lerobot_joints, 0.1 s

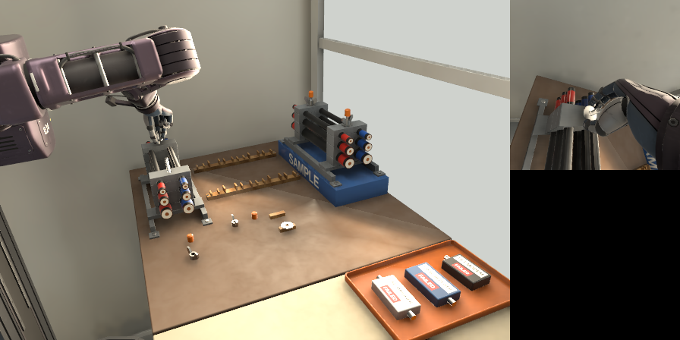R joints 96 -1 -109 112 53 -51 71, 348 199 146, -2 0 -100, 50 86 -1, 22, tips 13 22 104, 20 57 106, 6 57 105, -8 35 50, -18 34 46. Torso joints 700. Base. Camera 284 -857 529, 28 85 -44, 94 -34 -7
{"j1.pos": 95.9, "j2.pos": -1.2, "j3.pos": -108.8, "j4.pos": 111.5, "j5.pos": 52.6, "j6.pos": -51.4, "j7.pos": 70.8, "grip.pos": 28, "thumb_x.pos": 12.7, "thumb_y.pos": 21.9, "thumb_z.pos": 103.9, "index_x.pos": 20.1, "index_y.pos": 56.9, "index_z.pos": 105.5, "middle_x.pos": 5.6, "middle_y.pos": 56.7, "middle_z.pos": 105.0, "ring_x.pos": -8.2, "ring_y.pos": 34.8, "ring_z.pos": 50.5, "little_x.pos": -18.3, "little_y.pos": 34.1, "little_z.pos": 45.7, "t1.pos": 700.3, "forward.pos": 0.0, "left.pos": 0.0, "turn_left.pos": 0.0}

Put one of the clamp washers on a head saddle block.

{"j1.pos": 95.0, "j2.pos": -1.3, "j3.pos": -109.3, "j4.pos": 111.2, "j5.pos": 51.4, "j6.pos": -51.3, "j7.pos": 71.0, "grip.pos": 24, "thumb_x.pos": 12.7, "thumb_y.pos": 22.9, "thumb_z.pos": 103.9, "index_x.pos": 20.2, "index_y.pos": 55.9, "index_z.pos": 105.5, "middle_x.pos": 5.6, "middle_y.pos": 55.5, "middle_z.pos": 104.8, "ring_x.pos": -8.2, "ring_y.pos": 34.8, "ring_z.pos": 50.5, "little_x.pos": -18.2, "little_y.pos": 34.1, "little_z.pos": 45.8, "t1.pos": 700.3, "forward.pos": 0.2, "left.pos": 0.0, "turn_left.pos": 0.0}
